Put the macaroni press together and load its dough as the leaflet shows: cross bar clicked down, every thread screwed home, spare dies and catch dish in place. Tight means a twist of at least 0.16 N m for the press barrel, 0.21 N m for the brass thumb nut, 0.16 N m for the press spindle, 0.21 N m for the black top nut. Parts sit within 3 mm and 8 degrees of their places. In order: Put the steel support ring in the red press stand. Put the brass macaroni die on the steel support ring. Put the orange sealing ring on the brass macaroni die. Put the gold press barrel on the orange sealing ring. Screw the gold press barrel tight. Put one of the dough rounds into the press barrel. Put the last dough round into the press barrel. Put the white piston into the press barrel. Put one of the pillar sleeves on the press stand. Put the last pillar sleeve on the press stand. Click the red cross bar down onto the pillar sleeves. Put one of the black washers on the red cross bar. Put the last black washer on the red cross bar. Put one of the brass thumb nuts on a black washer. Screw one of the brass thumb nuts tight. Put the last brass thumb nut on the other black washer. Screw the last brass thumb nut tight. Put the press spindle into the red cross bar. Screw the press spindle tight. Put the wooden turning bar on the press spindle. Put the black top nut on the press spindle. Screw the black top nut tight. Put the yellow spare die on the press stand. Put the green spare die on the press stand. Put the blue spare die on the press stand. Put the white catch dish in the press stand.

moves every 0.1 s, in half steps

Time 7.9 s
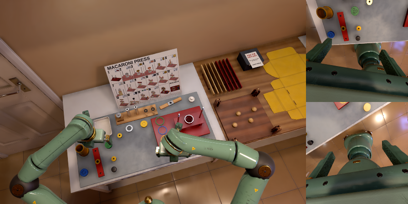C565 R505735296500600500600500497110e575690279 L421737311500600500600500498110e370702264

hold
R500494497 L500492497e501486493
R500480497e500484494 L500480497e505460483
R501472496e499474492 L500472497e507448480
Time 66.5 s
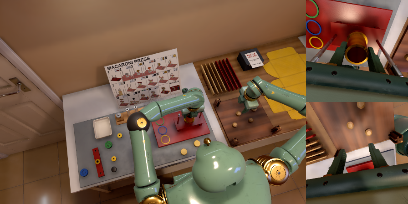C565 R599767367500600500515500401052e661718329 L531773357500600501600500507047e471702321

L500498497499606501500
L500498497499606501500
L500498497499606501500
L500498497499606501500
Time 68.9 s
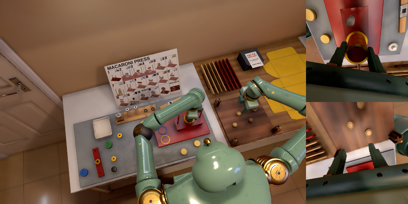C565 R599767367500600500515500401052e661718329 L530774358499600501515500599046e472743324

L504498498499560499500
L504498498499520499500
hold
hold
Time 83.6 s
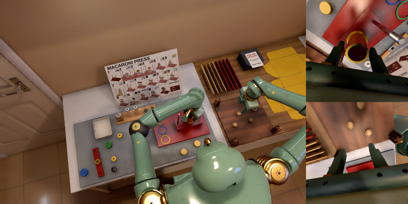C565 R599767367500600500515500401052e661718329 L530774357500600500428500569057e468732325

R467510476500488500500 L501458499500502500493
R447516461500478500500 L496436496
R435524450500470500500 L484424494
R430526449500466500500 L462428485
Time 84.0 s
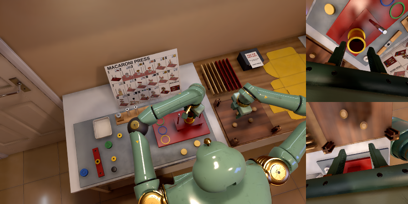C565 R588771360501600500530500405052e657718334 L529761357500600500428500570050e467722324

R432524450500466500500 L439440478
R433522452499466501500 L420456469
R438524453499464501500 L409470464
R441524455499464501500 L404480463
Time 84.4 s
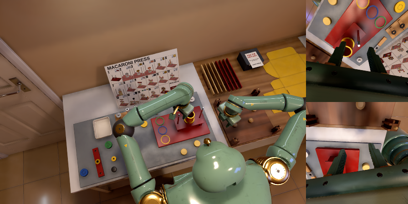C565 R574777349501600500554500416052e646718344 L512751351500600501429499570050e451715318

R442522457499464501500 L401490463
R441524455500464500500 L400498462
R439526457501466501500 L400502462
R439526457500466503500 L400508462
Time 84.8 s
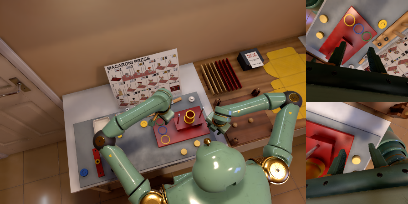C565 R560782340501600501575500434052e631720352 L491750343500600501429499570050e433715306

R439530454499464501500 L401514463
R438534453500466500500 L404520463e436516425
R436540454500468500500 L404524463e441522421
R450540463500474500500 L410532466e449530422
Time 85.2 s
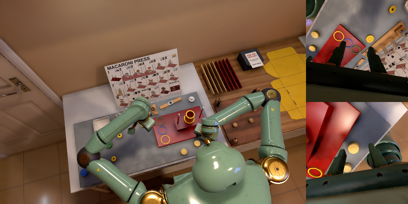C565 R546790330501600501590499456052e612724358 L469754335500600501429499570050e418720289

R470538476499484501500 L420542469
R488528489500492503500 L443546479
R497512497 L471544488
L490530494
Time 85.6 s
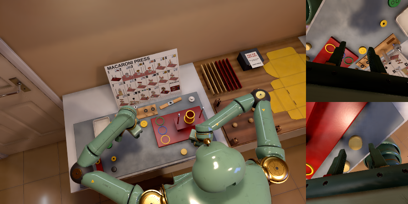C565 R542796327500600501593500463052e605728359 L456763330499600500428499570050e412727278

L497512497500500500500
hold
hold
hold
R500502500
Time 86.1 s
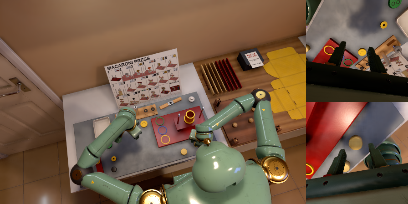C565 R542796327500600501593500463052e606728359 L456765330499600500428499570050e411729277

R500516503
R499532507
R499534507499500501500
R501528501
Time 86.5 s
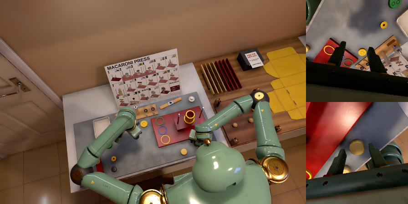C565 R542801328500600500593500463052e606731358 L456765330499600500428499570050e411729277

R503516500
hold
hold
R499498499500500500467
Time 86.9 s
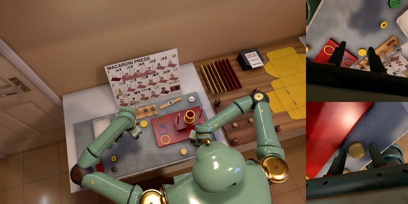C565 R542804328500600500593500463052e606733358 L456765330499600500428499570050e411729277

hold
hold
hold
hold
hold
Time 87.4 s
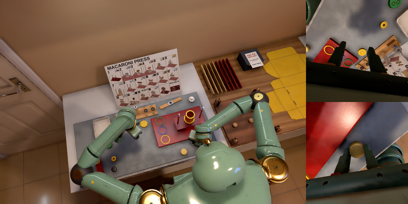C565 R542804328500600500593500463031e606733358 L456765330499600500428499570050e411729277

R501476499500502500500
R500450500500504500500
R499428504500508500500
R496414507499510499500
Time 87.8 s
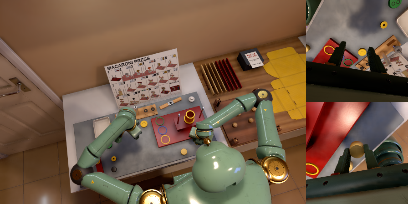C565 R541792329499600500591501459031e607727358 L456765330499600500428499570050e411729277

R494408516499514499500
R490408523501516499500
R488410532501516499500
R483412541500516500500
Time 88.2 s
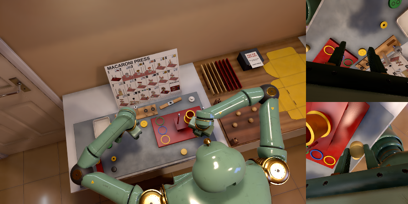C565 R539772334500600500586500449031e608714357 L456765330499600500428499570050e411729277

R479420551500518500500
R478428558500518500500
R476440567500516500500
R473454570503514500500
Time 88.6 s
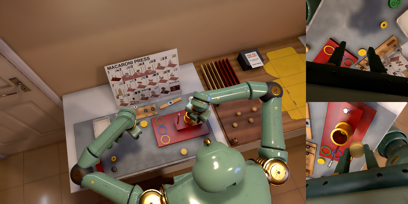C565 R534757348500600499579500438031e607705355 L456765330499600500428499570050e411729277

R476486564503512500500
R482516551501510501500
R490532529501506501500
R496534510
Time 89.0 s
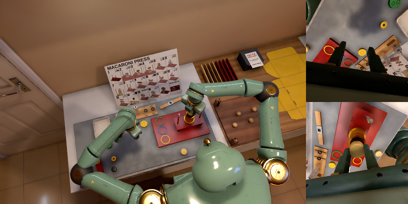C565 R530760357499600500574500433031e604706355 L456765330499600500428499570050e411729277

R500522500
hold
hold
hold
R501502499
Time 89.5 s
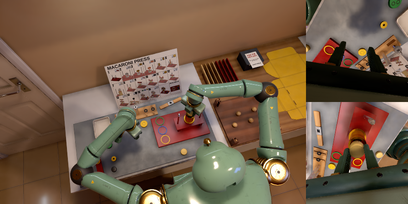C565 R530762357499600500575500433031e604707356 L456765330499600500428499570050e411729277

R501506499
R500510497
R500510497
R501510499
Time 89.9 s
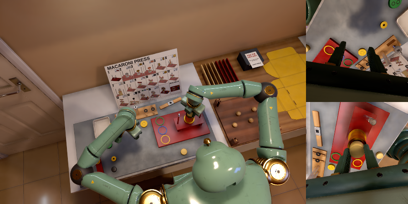C565 R530764357499600500575501433031e604708356 L456765330499600500428499570050e411729277

R501510499
R501510499
R501508499
hold
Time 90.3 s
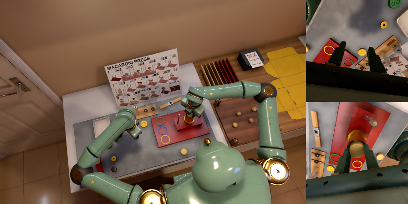C565 R531766357499600500575500433031e604710357 L456765330499600500428499570050e411729277

hold
hold
R500498500499502499515
hold
R500500497500500500500
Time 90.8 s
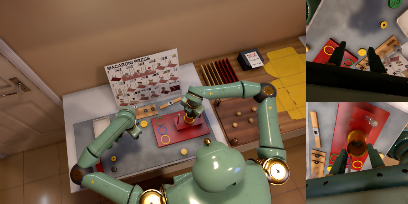C565 R530766357500600499574500433046e604710357 L456765330499600500428499570050e411729277

hold
R503486500 L512504495500496500500
R504462501 L534512492500488500500
R516446500500500500504 L557520487500478500500
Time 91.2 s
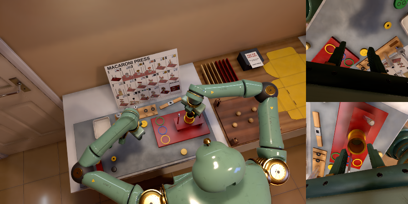C565 R531761357500600499574500433046e604708356 L461767329499600500424499565050e412729279

R536440505 L577526480500466500500
R558444506 L589530478500458500500
R579458511 L594530479500454500500
R591474511 L594532479500450500500
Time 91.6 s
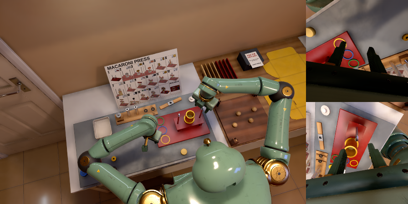C565 R545750359499600500574500433050e616701353 L481774325499600500407499537050e417728289

R597486511 L592534477500446500500
R599496512 L592534477500446500500
R600502514 L591534479501446499500
R600510514 L589536478501448499500
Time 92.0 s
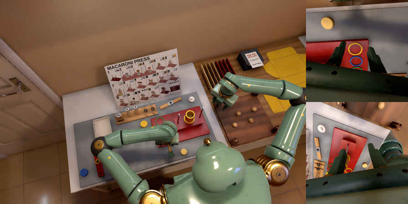C565 R567750362499600500574501433050e636702346 L501782320499600500400499496050e429727304

R599516512 L589538478500450500500
R597522511 L585542482500454500500
R596528513 L578544484501460499500e574526547
R589538512 L561542485501468499500
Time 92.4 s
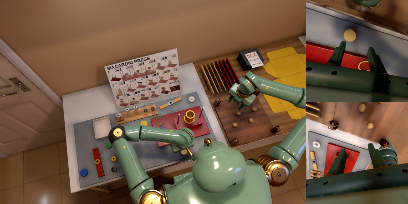C565 R589755365499600500574501433050e653708336 L519792316499600500407499464050e446730317

R576548508 L536538489500480497500
R554550505 L517528496500490497500
R529544504
R511530502
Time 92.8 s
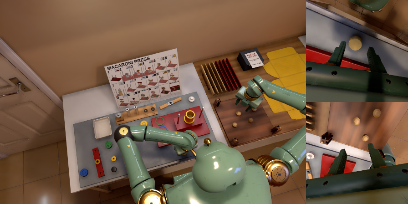C565 R599766367500600500574500433050e661715329 L522796315500600500410500457050e451734319

L499500499500500500500
hold
hold
L501498499
L501508501
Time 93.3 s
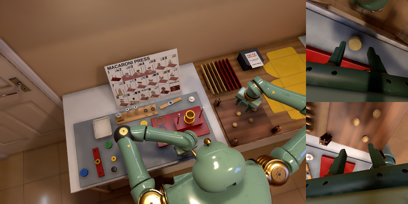C565 R599766367500600500574500433050e661716329 L522797315500600500410500457050e451734319

R501500499 L502526507501500501500
L502536507
L502532504
L500520500501500499500
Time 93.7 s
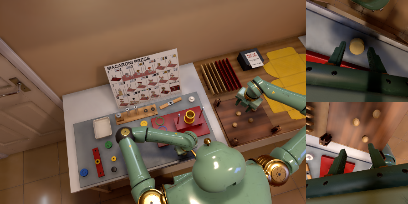C565 R599766367500600500574500433050e661716329 L523803316499600500410499457050e452739319

R499498499 L501510499
L500502500
hold
L500498500500500500469
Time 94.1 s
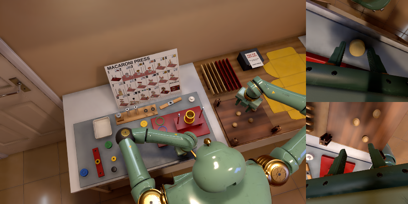C565 R599766367500600500574500433050e661716329 L523805316500600500410500457050e452741318

hold
hold
hold
hold
hold
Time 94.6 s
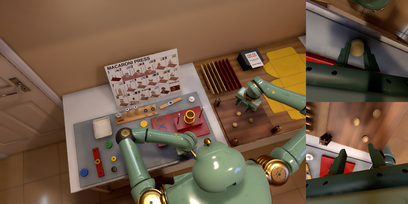C565 R599766367500600500574500433050e661716329 L523804316500600500410500457031e452741318

L500474500
L500448503500498500500
L504428511
L506416524
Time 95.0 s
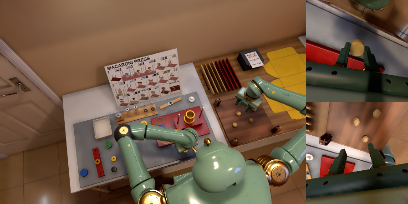C565 R599766367500600500574500433050e661716329 L523792318500600501410500456031e452732319

L507412538500498500500e506436502
L510414549500496500500e511442502
L511420557e517446502
L514424563500498500500e520452502
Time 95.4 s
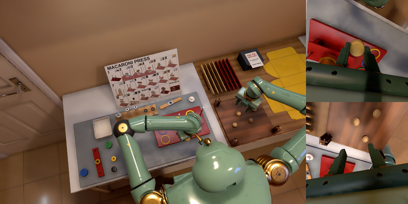C565 R599766367500600500574500433050e661716329 L525774330500600500411500455031e454718320

L514428569500496500500e524458503
L513434573
L515440577501498501500
L515450580
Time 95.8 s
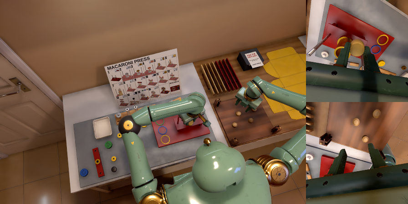C565 R599766367500600500574500433050e661716329 L529759347499600499412499453031e461710321

L514474571503498500500
L511500560
L505524537503498500500
L501534514
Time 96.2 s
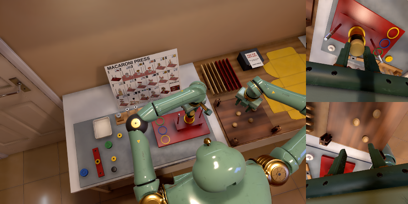C565 R599766367500600500574500433050e661716329 L531761358499600500412499452031e468711323

L501524501
hold
hold
L499500499
hold
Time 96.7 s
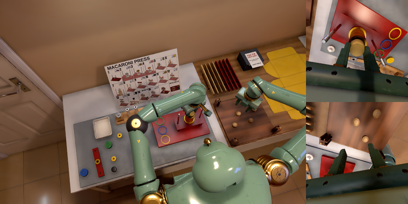C565 R599766367500600500574500433050e661716329 L531763358499600500413500452031e468713323

hold
L499502499
L499506499499500499500
L499510499
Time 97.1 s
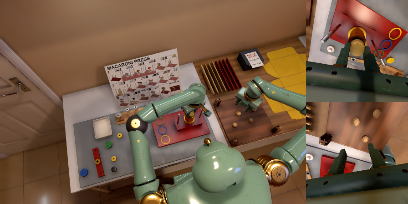C565 R599766367500600500574500433050e661716329 L531764358500600500413500452031e468714324

L499510499
L500508497
L500510497
L499510499
